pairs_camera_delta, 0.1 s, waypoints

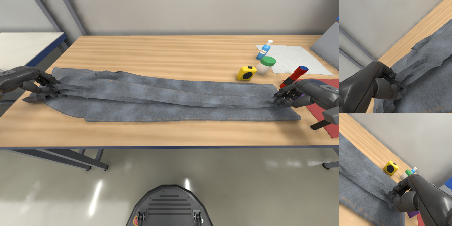R 394 -41 403, -2 25 97, -7 -97 25, 0, tips 19 48 121, 21 62 127, 5 54 124, -13 51 122, -27 53 109. L -441 -91 434, 7 25 97, -20 95 -23, 0, tips 19 -47 121, 21 -63 126, 3 -54 124, -13 -51 121, -27 -54 109. Base. Head 0 38. Camera 349, 0 -56 -83

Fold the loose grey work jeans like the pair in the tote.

R: position x=+0 y=+2 z=+0 rotation rx=+0.0 ry=+0.0 rz=+0.0 thumb thumb_x=-3 thumb_y=-16 thumb_z=+2 index index_x=-1 index_y=+3 index_z=-2 middle middle_x=-1 middle_y=+13 middle_z=+0 ring ring_x=+0 ring_y=+14 ring_z=+0 little little_x=-1 little_y=+17 little_z=+0 | L: position x=+0 y=+1 z=+1 rotation rx=-0.4 ry=-0.2 rz=-0.3 thumb thumb_x=-3 thumb_y=+14 thumb_z=+1 index index_x=+0 index_y=-2 index_z=-2 middle middle_x=+1 middle_y=-13 middle_z=+0 ring ring_x=+1 ring_y=-12 ring_z=+0 little little_x=-1 little_y=-14 little_z=+0 | base forward=+0 left=+0 turn_left=+0.0 | head pan=+0.1 tilt=+0.0
